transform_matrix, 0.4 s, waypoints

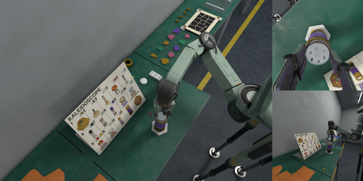R 529 230 168, 0 0 -100, 64 77 0, 46. Base. Camera 357 626 1088, 34 -40 -85, -80 -61 -3
matrix: -0.772 0.635 -0.002 0.529 0.635 0.772 -0.001 0.230 0.001 -0.002 -1.000 0.168; gripper: 0.046
base: 0.000 0.000 0.000

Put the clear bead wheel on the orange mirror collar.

matrix: -0.779 0.626 0.002 0.529 0.626 0.779 0.003 0.230 0.000 0.003 -1.000 0.162; gripper: 0.042
base: -0.001 0.000 0.000
